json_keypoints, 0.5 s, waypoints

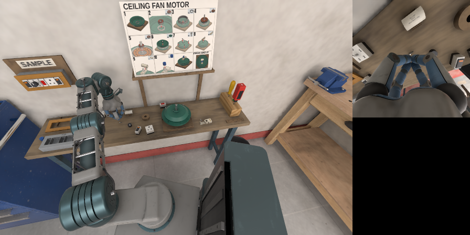R 446 -419 65, 0 0 -100, -59 80 0, 4, tips 0 -11 158, 12 0 158, 0 12 158, -12 0 159. Base. Head -78 48. Camera -43 85 708, 14 -66 -74, -98 -21 0
{"arm": {"points": [446.1, -419.5, 184.6, 453.4, -428.8, 64.6, 439.1, -409.3, 64.6], "thumb": [0.0, -11.2, 158.3], "index": [11.6, 0.0, 158.1], "middle": [0.0, 12.1, 158.5], "ring": [-12.3, 0.0, 158.8]}, "base": [0.0, 0.0, 0.000], "head": [-1.360, 0.831]}

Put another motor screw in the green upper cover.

{"arm": {"points": [447.9, -418.2, 184.5, 451.4, -427.4, 64.5, 443.3, -409.1, 64.5], "thumb": [0.0, -9.3, 157.5], "index": [8.4, 0.0, 157.0], "middle": [0.0, 9.4, 157.3], "ring": [-9.8, 0.0, 157.7]}, "base": [-0.2, 0.0, 0.000], "head": [-1.358, 0.831]}
